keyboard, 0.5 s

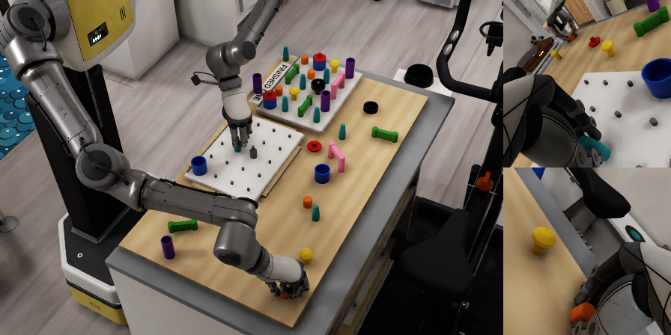R 21 1335 868, 1 100 0, 100 -1 0, 17, tips 15 30 134, 26 63 135, 7 64 135, -11 44 64. L -100 1295 1337, 3 100 -3, -33 4 94, 9, tips 16 -35 134, 26 -60 136, 7 -61 135, -12 -46 60. Base. Camera 2190, -3 72 69, 100 5 0

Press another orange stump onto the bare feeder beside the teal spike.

R> a1 r1 x14 ring 0 2 -3 L> f11 w2 x9 thumb 0 -8 -4 index -1 4 -2 middle 0 4 -2
